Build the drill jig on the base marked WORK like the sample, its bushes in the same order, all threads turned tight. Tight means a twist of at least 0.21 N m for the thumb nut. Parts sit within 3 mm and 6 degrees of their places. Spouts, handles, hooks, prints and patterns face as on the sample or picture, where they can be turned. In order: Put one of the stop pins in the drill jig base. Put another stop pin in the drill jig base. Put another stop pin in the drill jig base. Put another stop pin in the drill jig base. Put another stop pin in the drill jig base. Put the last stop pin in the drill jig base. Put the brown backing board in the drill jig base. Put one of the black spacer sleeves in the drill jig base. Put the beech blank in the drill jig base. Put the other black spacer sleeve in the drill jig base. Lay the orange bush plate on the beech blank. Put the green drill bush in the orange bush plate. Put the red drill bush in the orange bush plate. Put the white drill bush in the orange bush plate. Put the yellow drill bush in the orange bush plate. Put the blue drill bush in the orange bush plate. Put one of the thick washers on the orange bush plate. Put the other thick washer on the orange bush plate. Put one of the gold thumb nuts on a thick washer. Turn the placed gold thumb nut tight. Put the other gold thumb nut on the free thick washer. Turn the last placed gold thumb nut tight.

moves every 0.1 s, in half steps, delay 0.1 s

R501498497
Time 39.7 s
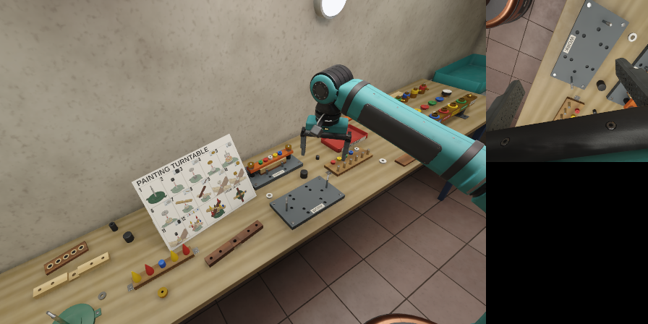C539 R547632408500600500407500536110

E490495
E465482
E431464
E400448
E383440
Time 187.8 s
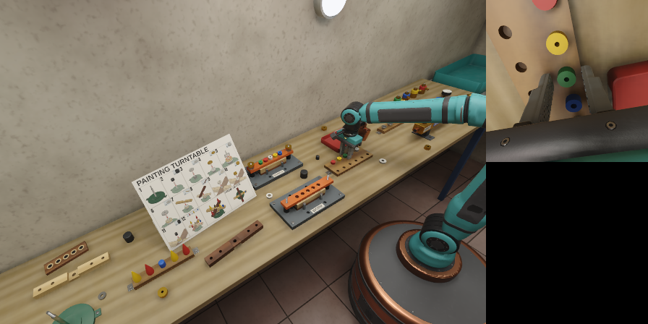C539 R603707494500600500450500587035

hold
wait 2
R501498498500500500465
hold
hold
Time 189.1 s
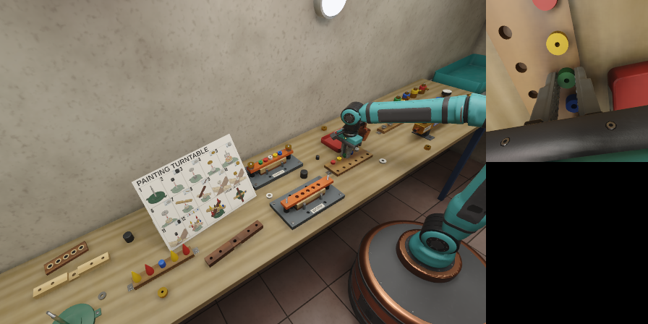C539 R603706494500600500450500587020

R490416490
R474404473
R453412450
R433434429
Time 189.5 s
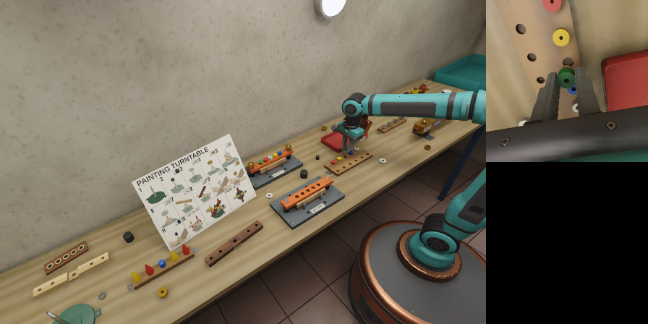C539 R601692492500600500450500587020

R417456415
R410472409
R406480407
R406486407
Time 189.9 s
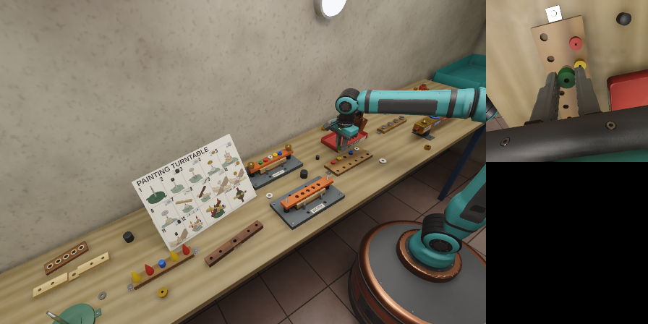C539 R586684478501600501450500587020

R404488406
R405488404
R407488405
R407488405
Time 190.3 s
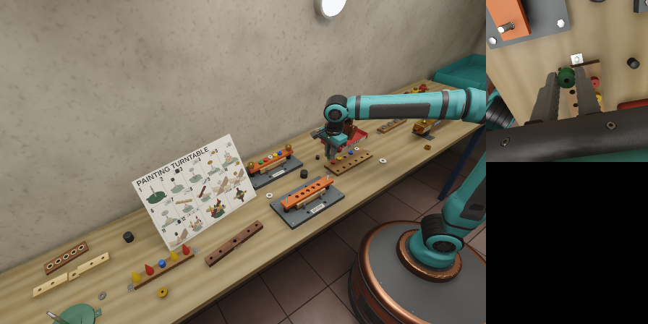C539 R569682462500600501450500587020

R406488407
R405488404
R407490405
R407494405
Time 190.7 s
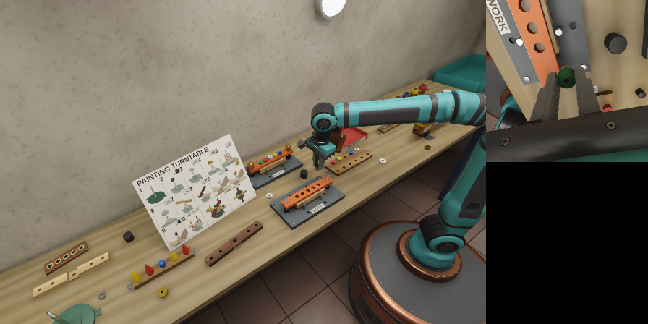C539 R553680445501600501450500587020

R408502408
R410512411
R426528427
R448544449
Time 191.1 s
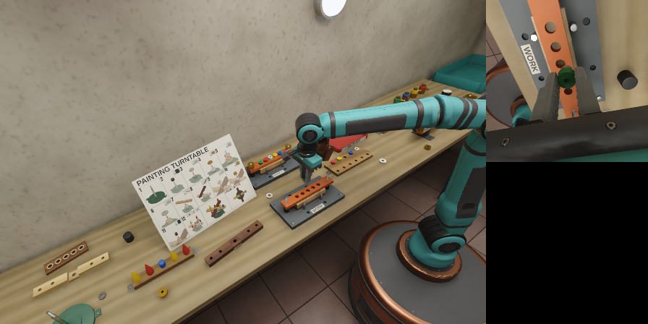C539 R537681429501600501450500587020

R475548472
R491540488
R499524497
R500512500
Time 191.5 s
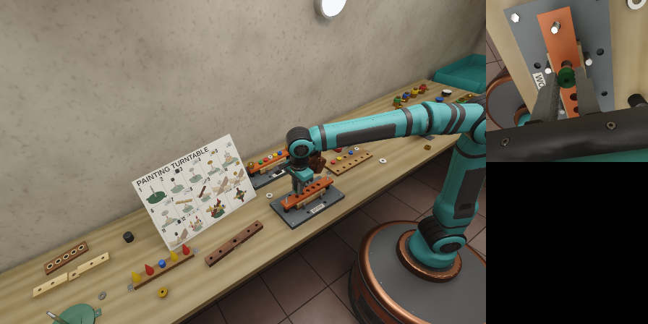C539 R532688424500600500450500587020

hold
hold
hold
R503502499
R503508499
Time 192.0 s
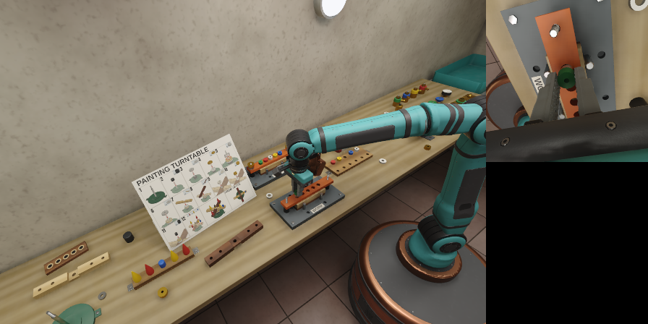C539 R532690425500600500450500587020

R503514499
R503518499
R503520499
R501522498
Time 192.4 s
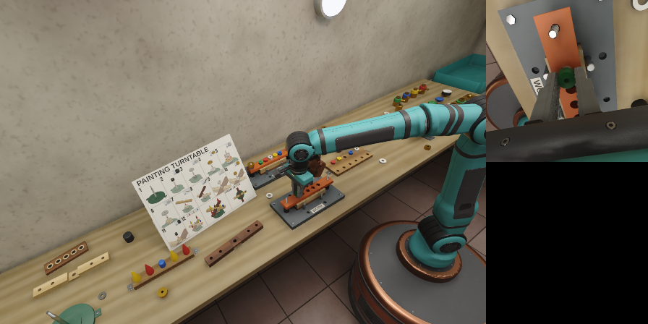C539 R532692425500600500450500587020

R501520498
R501520498
hold
hold
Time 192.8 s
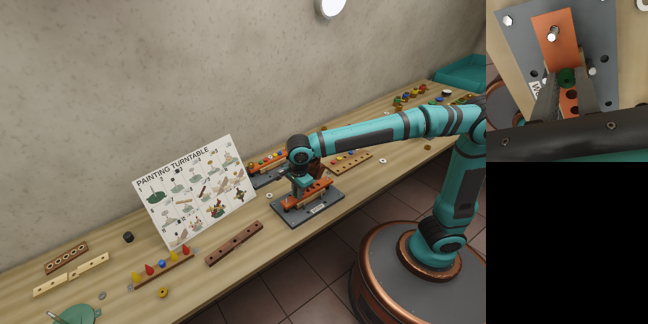C539 R532694425500600500450500587020

R501506498
R501500498
R501498498
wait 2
R503498499500500500515
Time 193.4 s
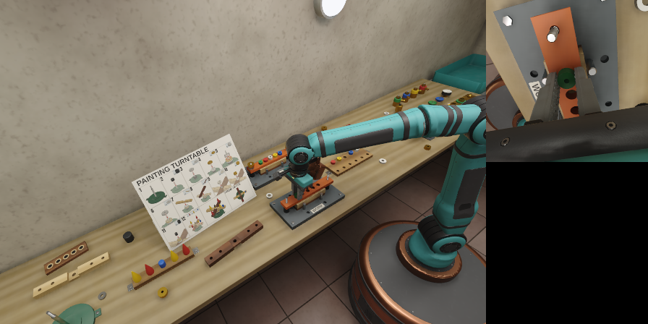C539 R532694425500600500450500587020

hold
hold
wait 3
R501492498
R501482498
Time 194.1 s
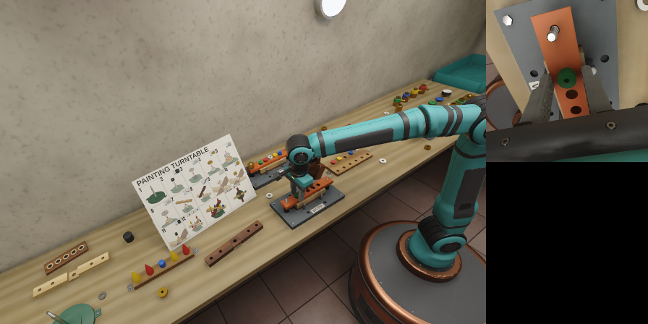C539 R532694425500600500450500587035

R507466504
R515446513
R534438533
R554444559
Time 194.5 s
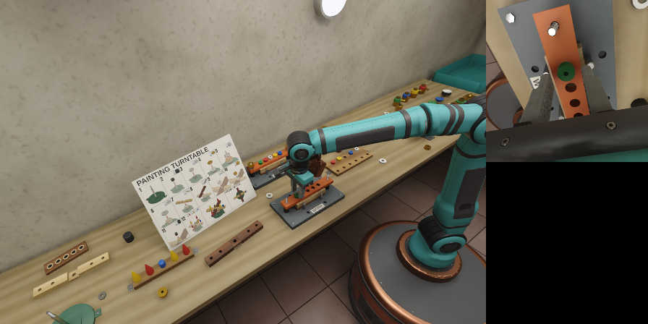C539 R534687427500600500450500587035

R576464581
R583482592
R587494594
R587502594
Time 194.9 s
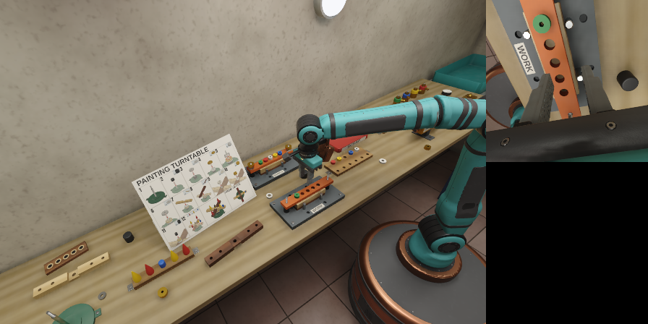C539 R545682440500600500450500587035

R587504594
R586506594
R587506594
R587506594
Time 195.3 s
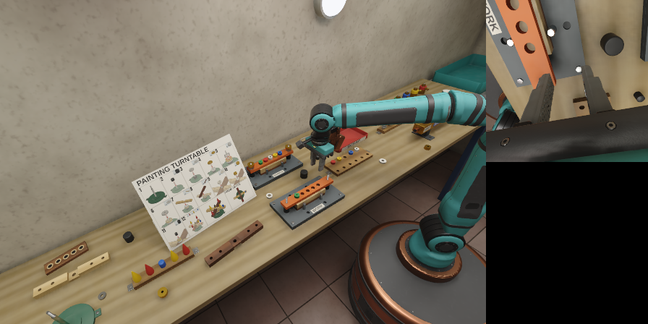C539 R560683457500600499450500586035

R588512592
R586516591
R582528587
R574540580
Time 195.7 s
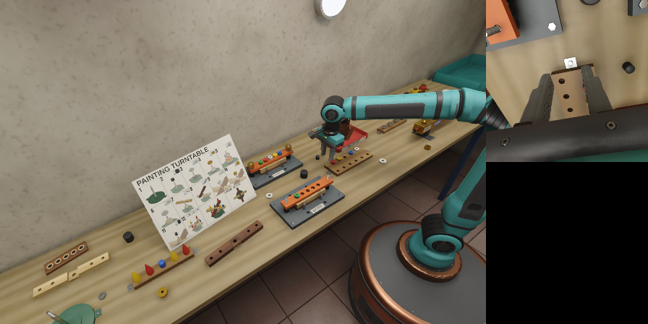C539 R576686473500600499450500587035

R558554564
R537562540
R518556520
R509542505
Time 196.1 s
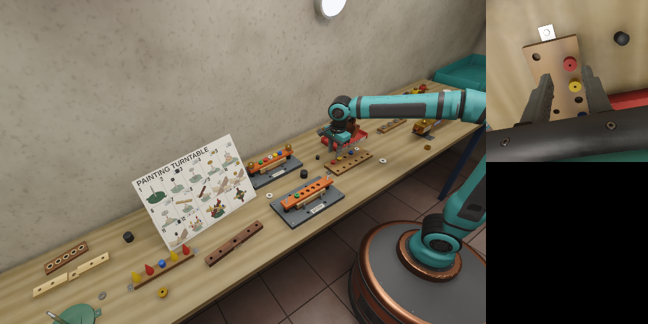C539 R585695484500600499450500587035

R503524499
hold
hold
R501498498
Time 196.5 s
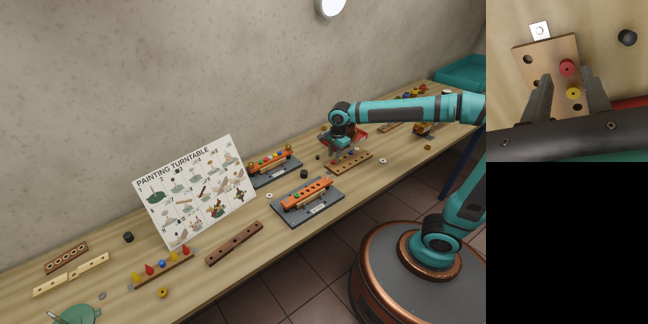C539 R585700484500600500450500587035

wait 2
R501504498
R501514498
R501528498
R501534498
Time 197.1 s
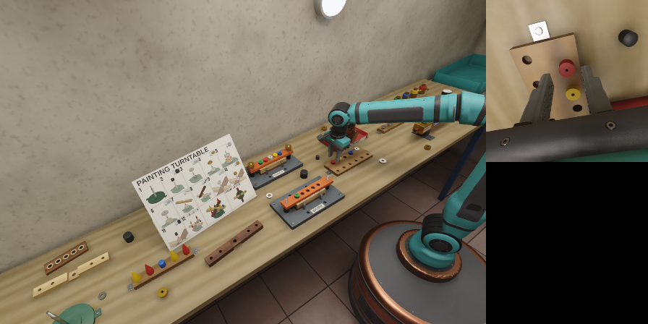C539 R585702484500600500450500587035

R502532497
R501520498
R501510498
hold
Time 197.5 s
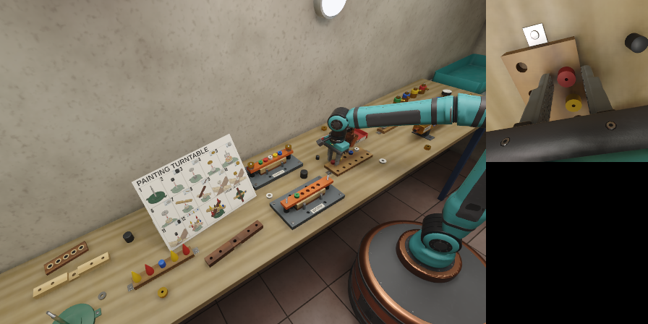C539 R585707484500600500450500587035

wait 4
R502498497
hold
hold
R500496496500500500465
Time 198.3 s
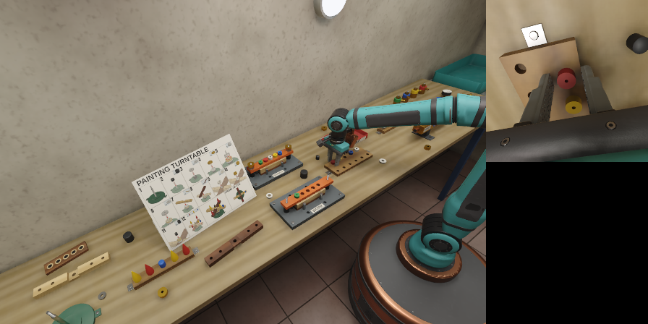C539 R586707484500600500450500587035

hold
hold
R501498498
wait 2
R501492498
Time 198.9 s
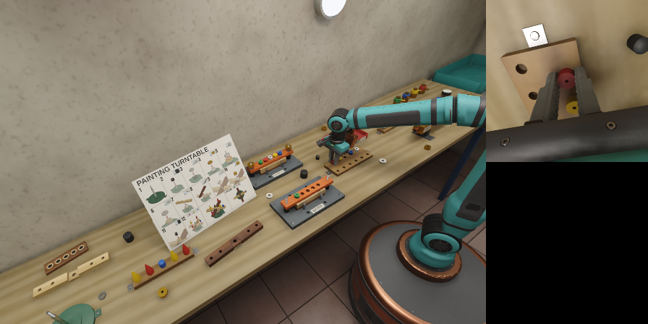C539 R586707484500600500450500587020

R501482498
R501462498
R502440497
R493418489
